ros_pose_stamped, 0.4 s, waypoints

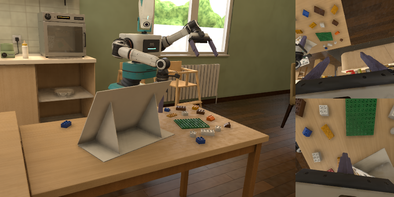R 563 -438 63, 0 0 -100, 68 -73 0, 0. L 632 -66 362, 64 -37 -67, 50 87 0, 128. Base. Camera 1327 -1545 482, -59 76 -26, 78 62 4
right_pose: {position: {x: 0.5632, y: -0.4382, z: 0.0626}, orientation: {x: 0.931, y: 0.365, z: -0.001, w: 0.001}}
right_gripper: {position: 0.0000}
left_pose: {position: {x: 0.6323, y: -0.0659, z: 0.3625}, orientation: {x: 0.237, y: 0.882, z: -0.104, w: 0.393}}
left_gripper: {position: 0.1280}
base: {forward: 0.0000, left: 0.0000, turn_left: 0.000}

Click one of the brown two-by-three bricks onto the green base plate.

right_pose: {position: {x: 0.4808, y: -0.5607, z: 0.0614}, orientation: {x: 0.985, y: 0.173, z: -0.001, w: 0.001}}
right_gripper: {position: 0.0564}
left_pose: {position: {x: 0.6321, y: -0.0661, z: 0.3626}, orientation: {x: 0.237, y: 0.882, z: -0.104, w: 0.393}}
